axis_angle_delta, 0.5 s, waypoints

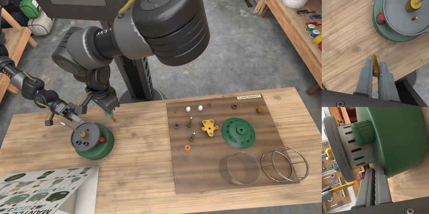R 474 -19 85, 35 89 -29, -11 -27 -96, 3. L 452 140 206, 17 -10 -98, -48 -88 0, 10. Base. Camera 651 413 735, -43 -13 -89, -17 98 -6

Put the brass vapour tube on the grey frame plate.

right position: 0.0 -0.1 -0.3; rotation: -1.00 -0.07 -0.04 0.8; gripper: 0.7
left position: 5.0 -9.6 2.5; rotation: -0.80 0.14 -0.58 0.7; gripper: 0.0
base: 0.0 0.0 0.0
